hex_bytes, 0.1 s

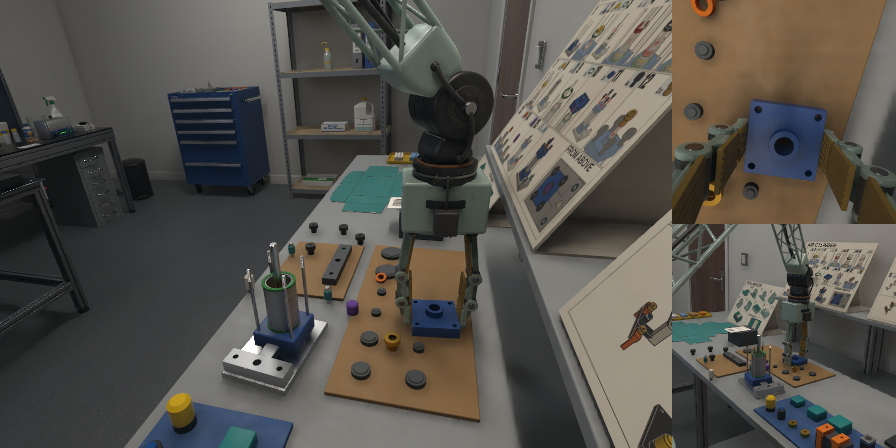R 146 412 529, 0 100 0, 99 0 -14, 75. Camera 1248, -2 42 91, 100 5 0

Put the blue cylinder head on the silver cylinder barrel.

7FF8007B3800800800A01
